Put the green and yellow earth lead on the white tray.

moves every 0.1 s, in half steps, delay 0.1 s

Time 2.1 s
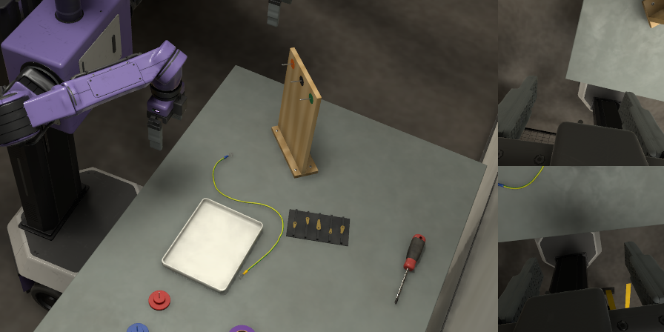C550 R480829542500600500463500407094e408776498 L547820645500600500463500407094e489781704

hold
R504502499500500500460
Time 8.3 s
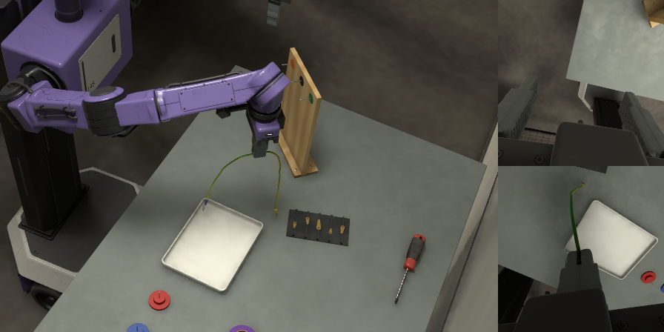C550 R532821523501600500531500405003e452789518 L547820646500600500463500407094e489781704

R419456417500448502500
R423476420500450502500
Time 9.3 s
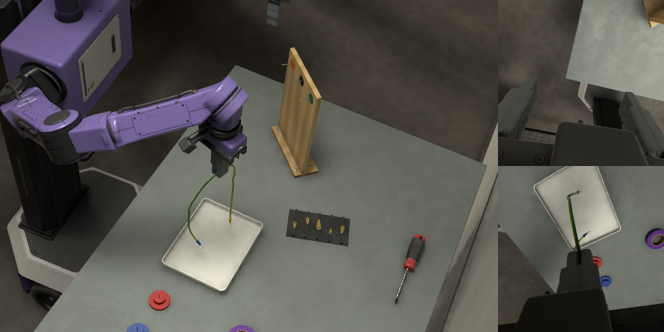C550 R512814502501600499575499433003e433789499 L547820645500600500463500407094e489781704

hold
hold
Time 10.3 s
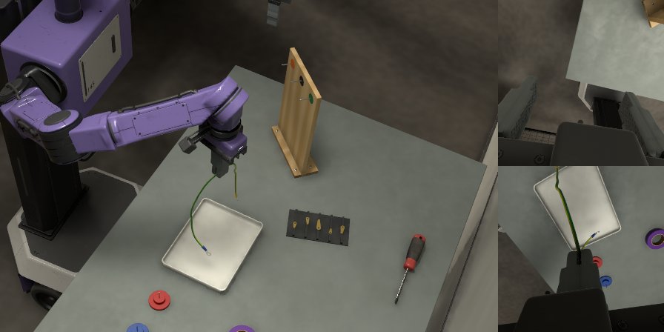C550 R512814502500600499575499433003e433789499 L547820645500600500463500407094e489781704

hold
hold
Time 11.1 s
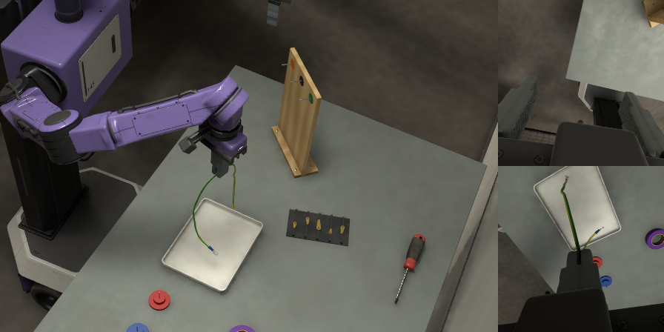C550 R512814502500600499575499433003e433789499 L547820645500600500463500407094e489781704

hold
hold
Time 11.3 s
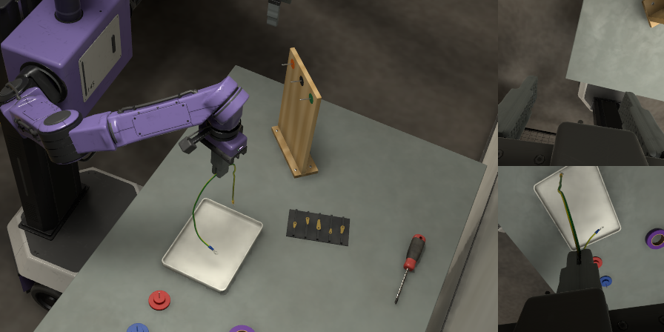C550 R512814502500600499575499433003e433789499 L547820645500600500463500407094e489781704

hold
hold
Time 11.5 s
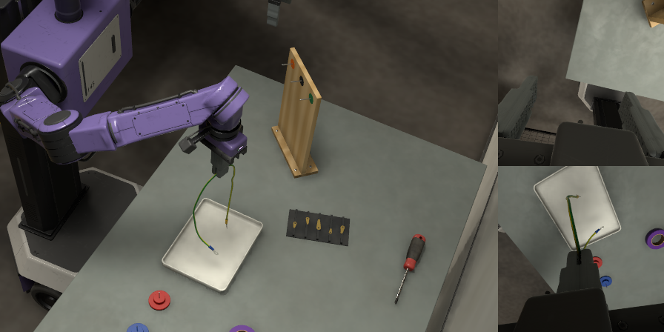C550 R512814502500600499575499433003e433789499 L547820645500600500463500407094e489781704

hold
hold
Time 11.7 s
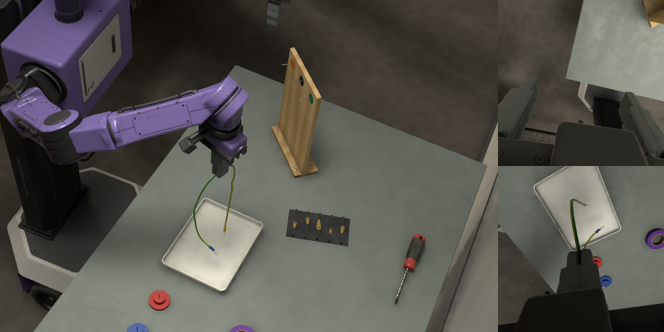C550 R512814502500600499575499433003e433789499 L547820645500600500463500407094e489781704

hold
hold
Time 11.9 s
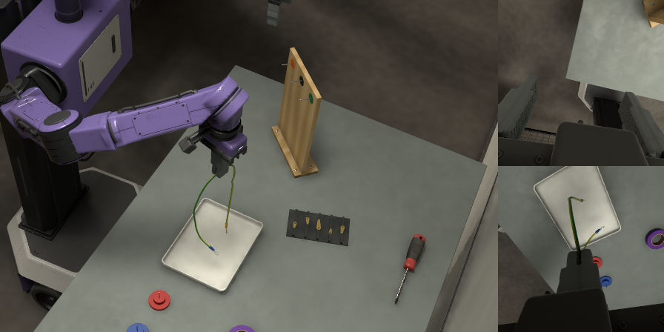C550 R512814502500600499575499433003e433789499 L547820645500600500463500407094e489781704

hold
hold
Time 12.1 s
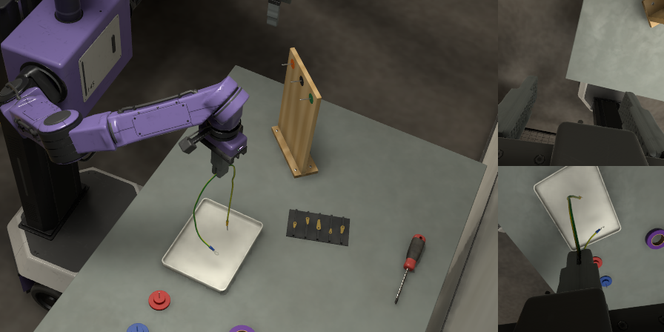C550 R512814502500600499575499433003e433789499 L547820645500600500463500407094e489781704

hold
hold
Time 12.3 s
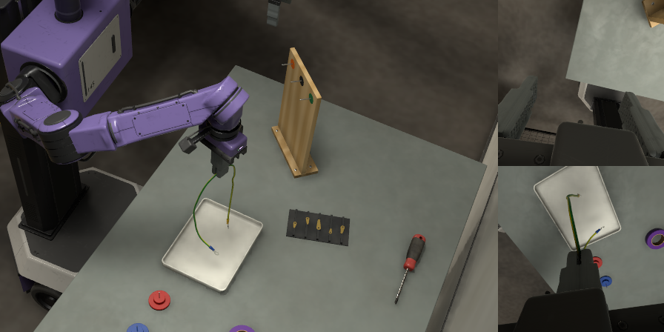C550 R512814502500600499575499433003e433789499 L547820645500600500463500407094e489781704

hold
hold
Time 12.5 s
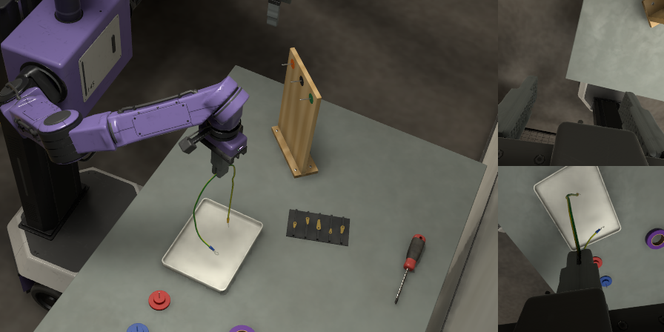C550 R512814502500600499575499433003e433789499 L547820645500600500463500407094e489781704

hold
hold
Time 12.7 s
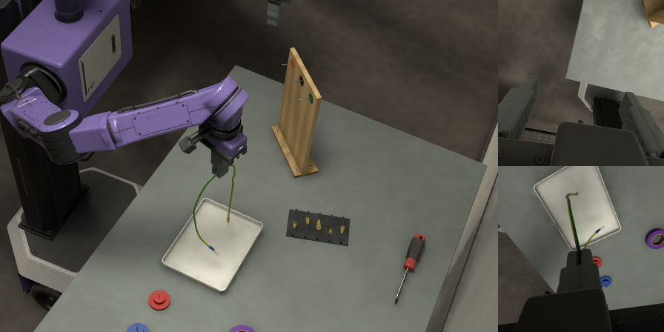C550 R512814502500600499575499433003e433789499 L547820645500600500463500407094e489781704

hold
hold
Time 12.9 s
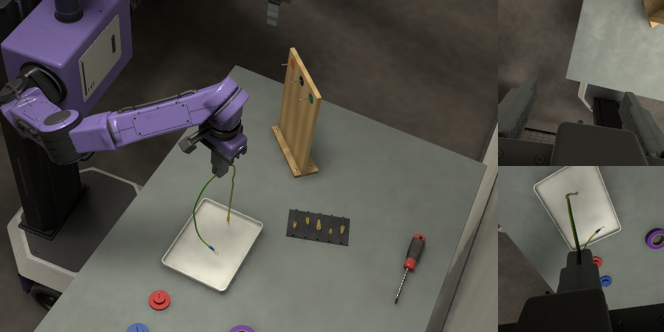C550 R512814502500600499575499433003e433789499 L547820645500600500463500407094e489781704

hold
R510520500
R522544500500506500500
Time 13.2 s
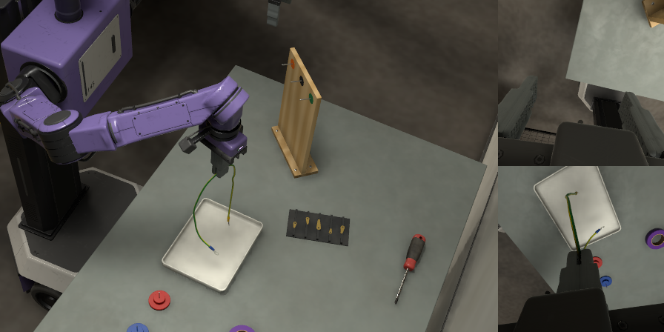C550 R512814502500600499575499433003e433789499 L547820645500600500463500407094e489781704

R538566508500518500500
R549572516500534500500
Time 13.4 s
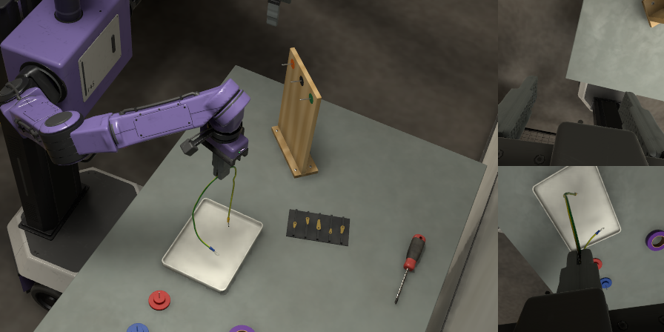C550 R513817502500600499574499433003e434790499 L547819646500600500463500407094e489781704

R559574524500548500500e544528519
R562574528500558500500
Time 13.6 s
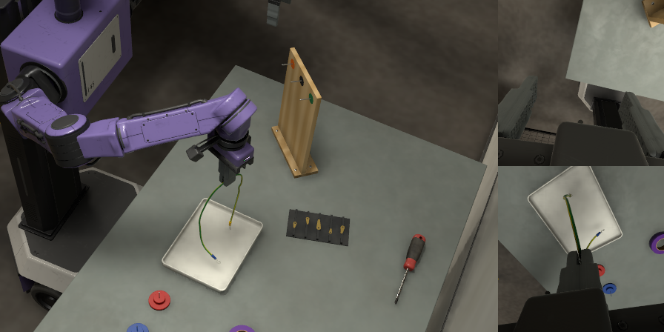C550 R517823503500600500568500427003e437792500 L547819645500600500463500407094e489781704

R561570526500566498500
R556564517500572498500
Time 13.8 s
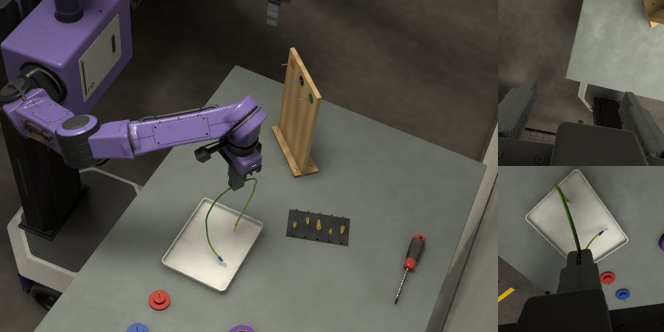C550 R523830506499600500555500416003e442795502 L547819645500600500463500407094e489781704

R548554506500572498500
R538546496500572498500
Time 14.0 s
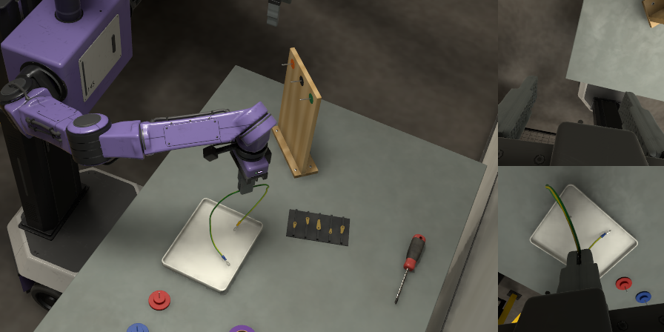C550 R528836508499600500536500407003e446796505 L547820646500600500463500407094e489781704

R524538488500572498500e518514513
R513534480500574498500e509512503
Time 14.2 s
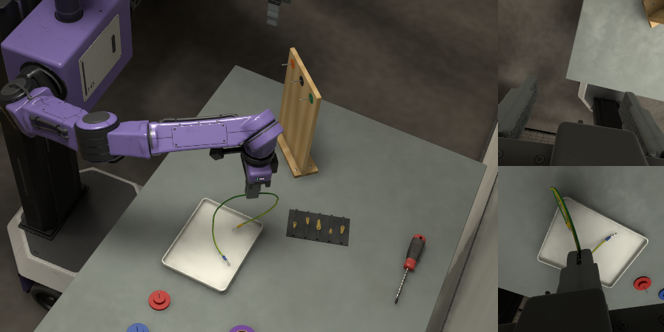C550 R531839508499600500520500402003e449797508 L547820645500600500463500407094e489781704

R500532474500574498500e496508490
R487532470500574500500e485502482
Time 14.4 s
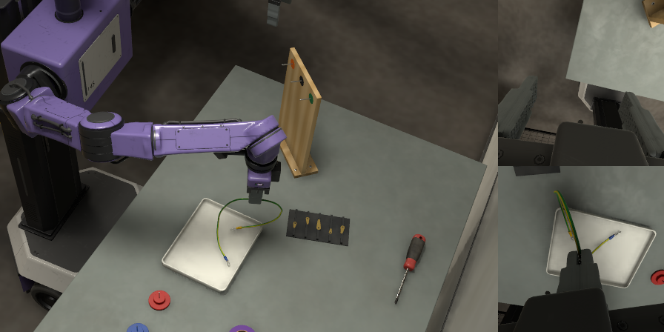C550 R533844506500600500492500400003e450798509 L547820646500600500463500407094e489781704

R472534468500574500500
R460540468500576500500
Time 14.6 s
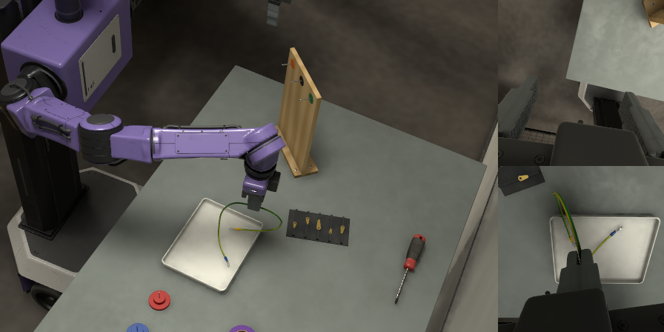C550 R533847504500600500470500405003e449799507 L547820645500600500463500407094e489781704

R448546468500576500500
R438550470500574500500e439494450
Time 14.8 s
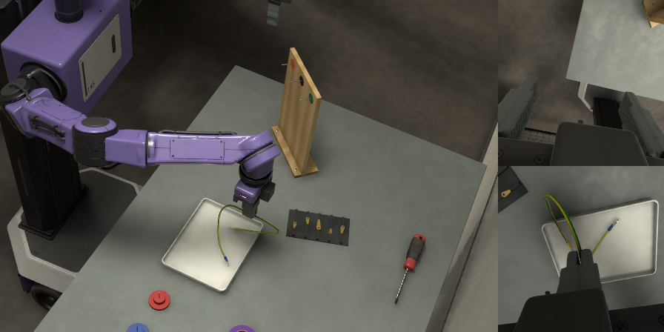C550 R530850501500600499449500414003e446798504 L547820645500600500463500407094e489781704

R430556473502570500500
R427560476502564500500
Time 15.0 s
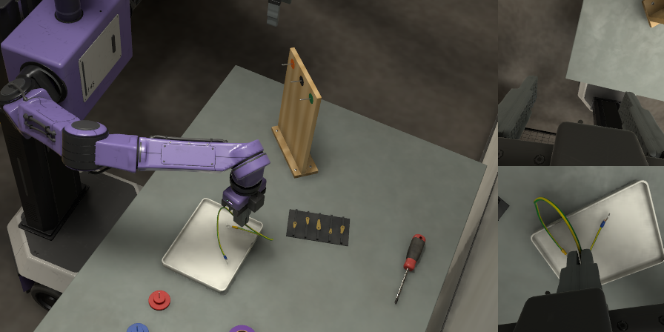C550 R525854498500600499430500428003e440797500 L547820645500600500463500407094e489781704

R423566477502556500500
R424570481500548502500
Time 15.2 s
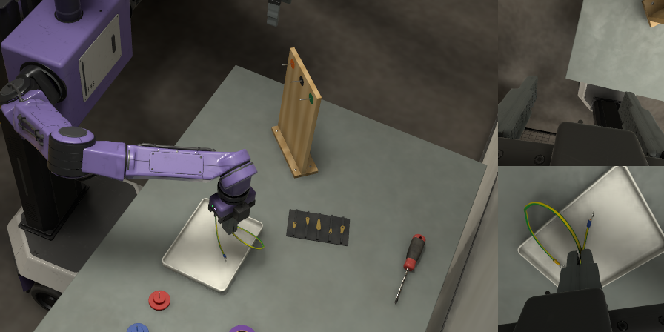C550 R518860496501600500417500444003e434797495 L547820645500600500463500407094e489781704

R426572482500538502500
R431572486500530502500e444522467
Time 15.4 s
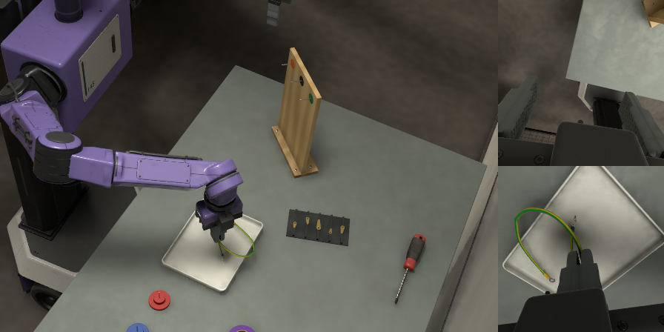C550 R511866494501600500409501458003e428797492 L547820645500600500463500407094e489781704

R437566490500522500500
R448560493500516500500
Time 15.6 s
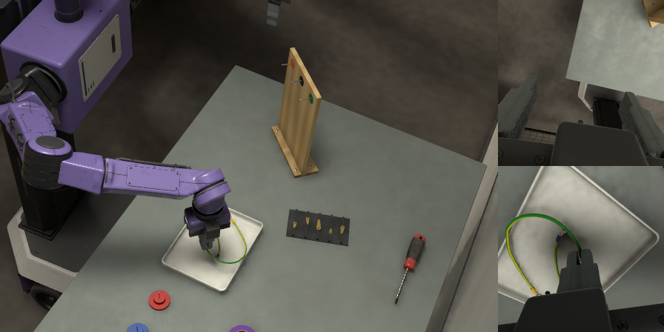C550 R505872492500600500405500467003e423798489 L547820645500600500463500407094e489781704

R465546498500512500500
R480532501500508500500
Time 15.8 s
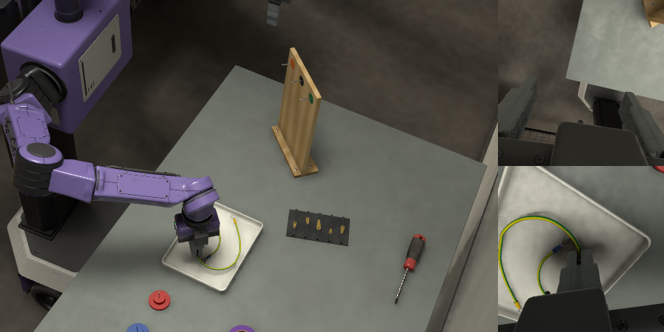C550 R500878492500600500404500473003e419801486 L547819645500600500463500407094e489781704

R492516503500506500500
hold
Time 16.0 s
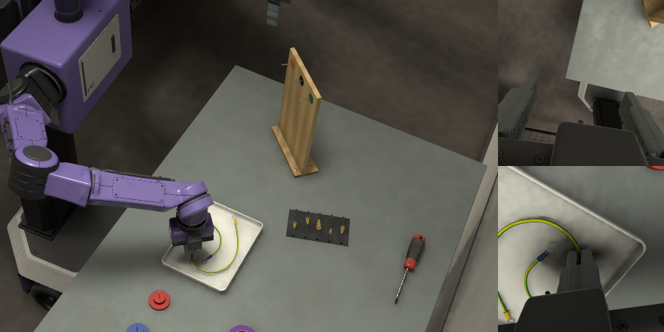C550 R498881491500600500403500475003e418802486 L547819645500600500463500407094e489781704

hold
hold
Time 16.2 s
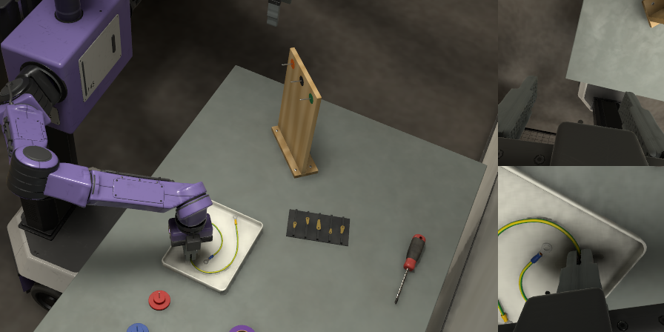C550 R497882492500600500403500477003e417802486 L547820645500600500463500407094e489781704

hold
R500500500
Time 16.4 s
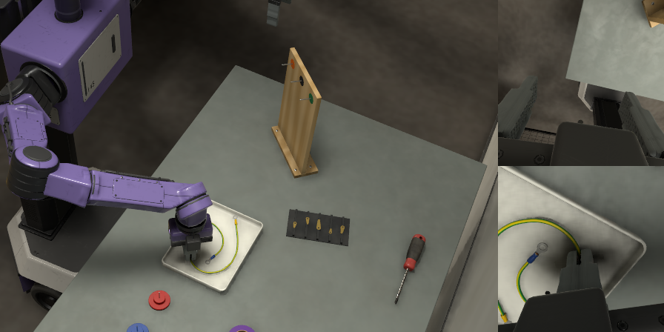C550 R497882492500600500403500477003e418802486 L547819645500600500463500407094e489781704

hold
R500500500500500500523
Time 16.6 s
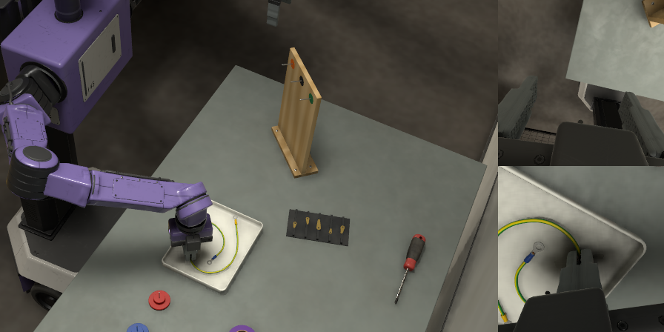C550 R497882492500600500403500477003e418802486 L547820645500600500463500407094e489781704

hold
hold
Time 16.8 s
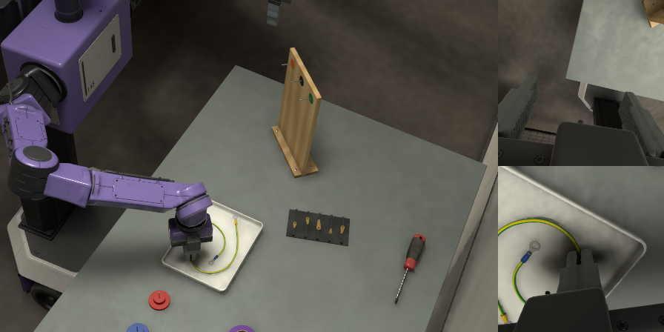C550 R497882492500600500403500477015e418802486 L547820645500600500463500407094e489781704

hold
hold
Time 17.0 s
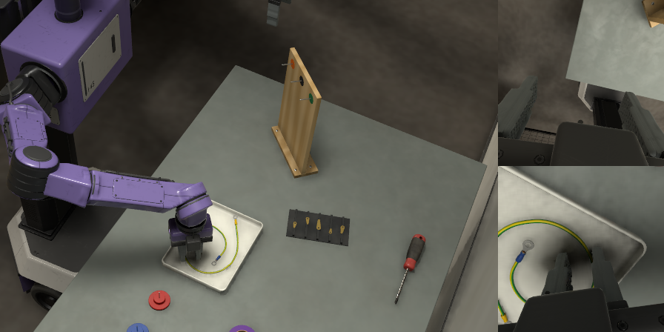C550 R497882492500600500403500477026e418802486 L547820645500600500463500407094e489781704

hold
hold
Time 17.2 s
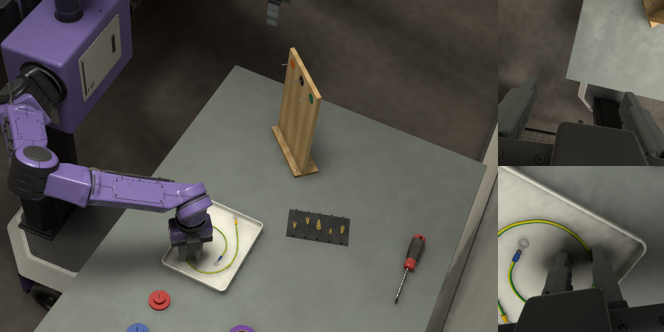C550 R498882492500600500403500477026e418802486 L547820645500600500463500407094e489781704

R500482500
R500460500
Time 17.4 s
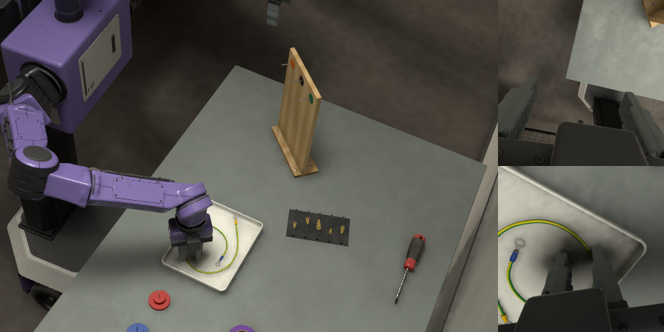C550 R497882492500600500403500477026e418802486 L547820645500600500463500407094e489781704

R500430500e486482502
R496410501
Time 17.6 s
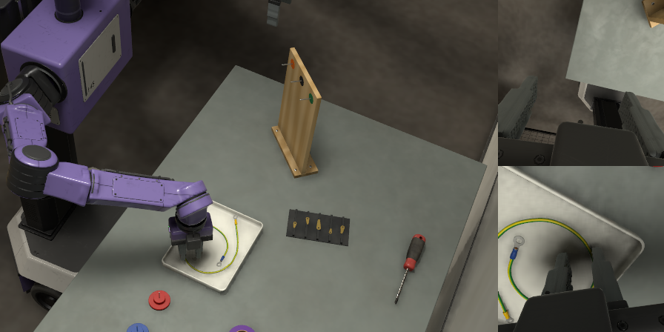C550 R498880492500600500403500477026e417801486 L547820645500600500463500407094e489781704

R487398504
R471398511
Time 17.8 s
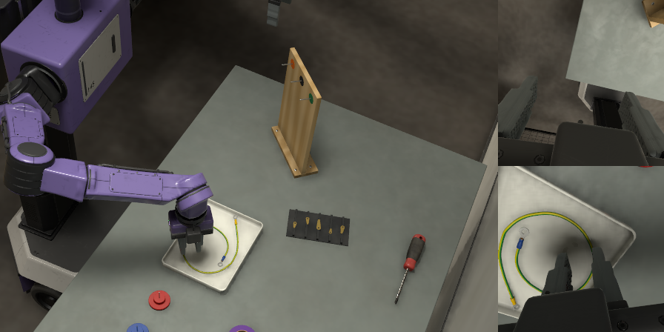C550 R497872492501600500403500477026e415799486 L547820645500600500463500407094e489781704

R443414522e438480496
R414436533e417498488
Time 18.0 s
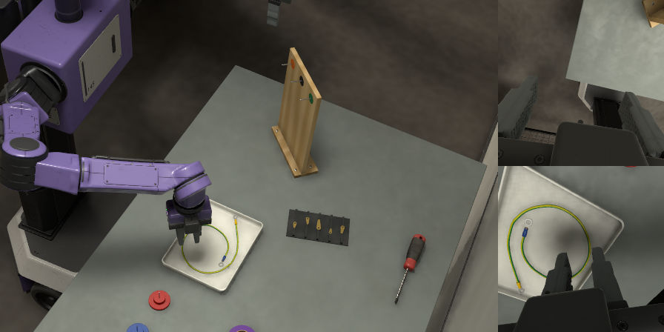C550 R496863492501600500403501477026e412796487 L547820645500600500463500407094e489781704

R395458540e402516484
R389468541e400530485
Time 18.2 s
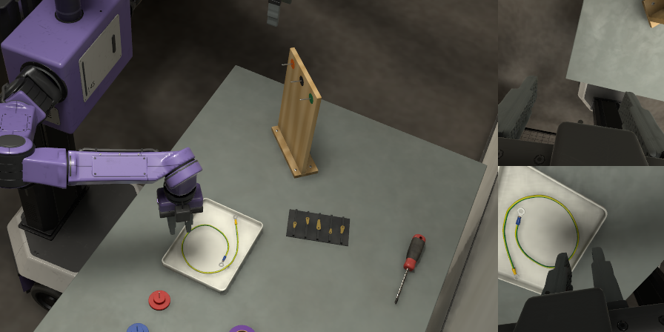C550 R489856495501600499403501477026e405795486 L547820646500600500463500407094e489781704

R393478541e409544487
R401482539e419560488
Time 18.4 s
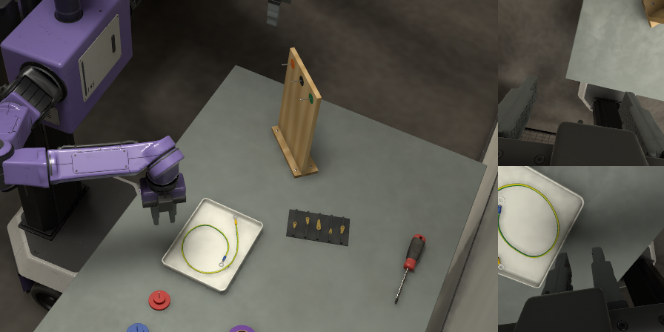C550 R479853498501600499403501477026e396797484 L547819645500600500463500407094e489781704

R413488535e436566491
R426490529e450570492
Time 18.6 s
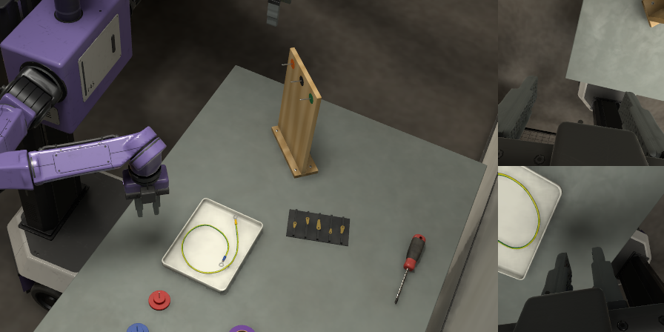C550 R470852502502600500403501477026e388802483 L547819645500600500463500407094e489781704

R441494522e465558496
R456496516e477546498
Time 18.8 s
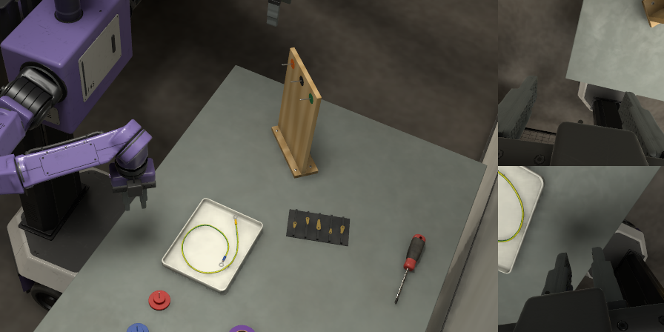C550 R464850505502600499403501477026e383809482 L547820645500600500463500407094e489781704

R473498511
hold
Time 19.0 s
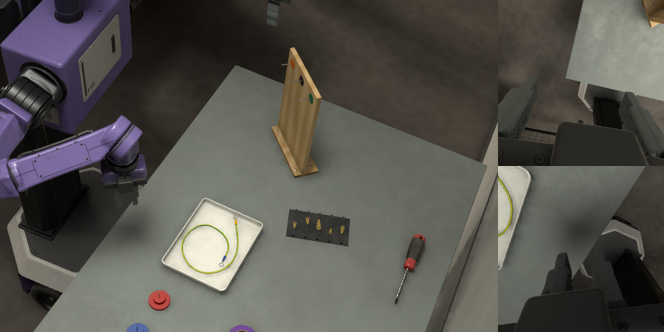C550 R459850506501600500403501477026e380814482 L547819645500600500463500407094e489781704

hold
hold
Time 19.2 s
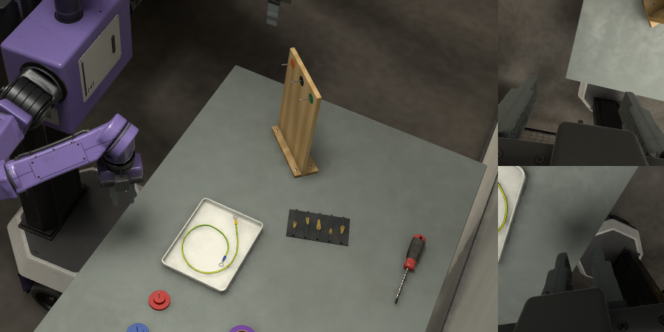C550 R458850507501600500403501477026e380815482 L547819645500600500463500407094e489781704

hold
hold
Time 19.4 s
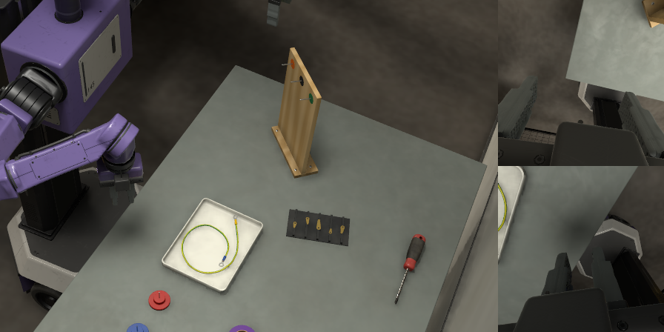C550 R458850507500600500403500477026e380815482 L547819645500600500463500407094e489781704

hold
hold
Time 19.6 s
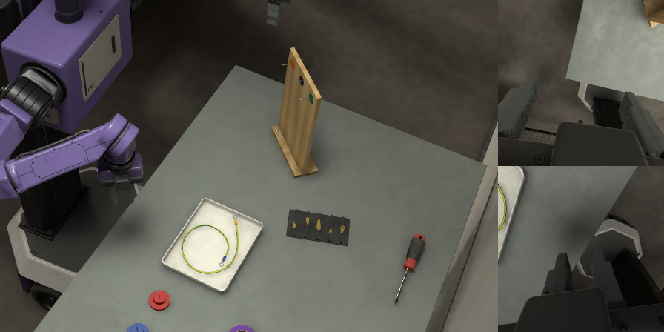C550 R458850507500600500403500477026e380815482 L547819645500600500463500407094e489781704

hold
hold
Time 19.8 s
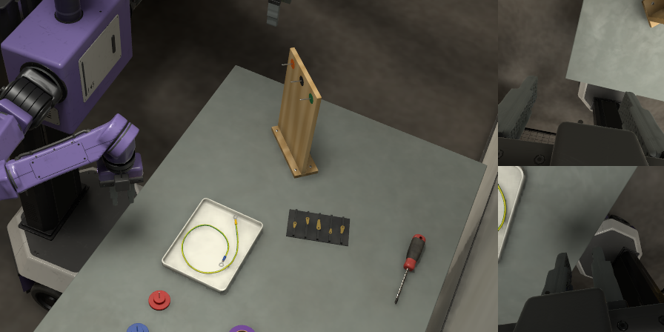C550 R458850507500600500403500477026e380815482 L547819645500600500463500407094e489781704

hold
hold
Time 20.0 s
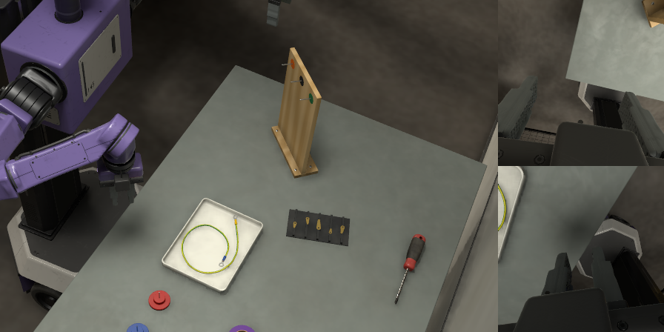C550 R458850507500600500403500477026e380815482 L547820645500600500463500407094e489781704

done
